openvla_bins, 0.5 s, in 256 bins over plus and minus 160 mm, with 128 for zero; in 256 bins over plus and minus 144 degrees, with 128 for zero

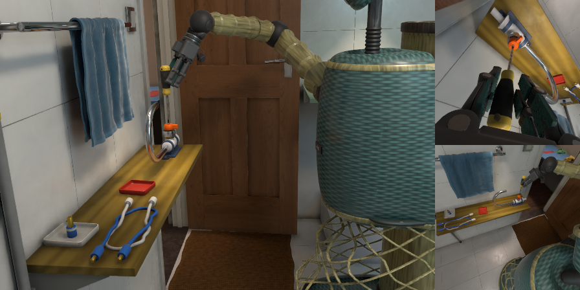R -163 -233 1533, -46 89 3, 38 23 -90, 34. Base. Camera 457, -4 -96 -27

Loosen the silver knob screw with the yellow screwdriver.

124 126 135 128 109 123 0 128 128 128
